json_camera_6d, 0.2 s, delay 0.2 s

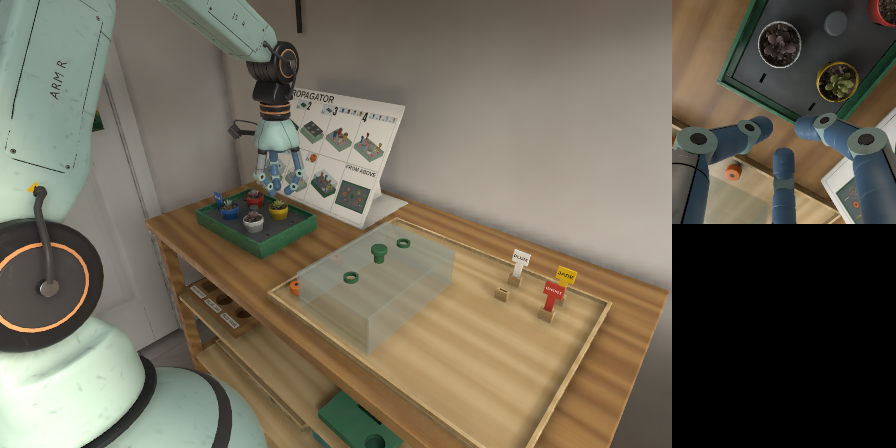R -123 -79 841, -2 88 47, 65 -34 68, 22, tips 0 -19 146, 16 9 146, -16 9 146. Base. Camera 474, -3 -87 -49
{"arm": {"position": [-0.123, -0.079, 0.841], "rotation": [-0.758, -0.322, 0.567, 0.651, -0.343, 0.677], "gripper": 0.022, "thumb": [0.000, -0.019, 0.146], "index": [0.016, 0.009, 0.146], "middle": [-0.016, 0.009, 0.146]}, "base": [0.000, 0.000, 0.000]}

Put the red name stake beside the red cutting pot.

{"arm": {"position": [-0.036, -0.056, 0.795], "rotation": [-0.751, -0.320, 0.577, 0.660, -0.346, 0.667], "gripper": 0.022, "thumb": [0.000, -0.019, 0.146], "index": [0.017, 0.009, 0.146], "middle": [-0.016, 0.009, 0.146]}, "base": [0.000, 0.000, 0.000]}
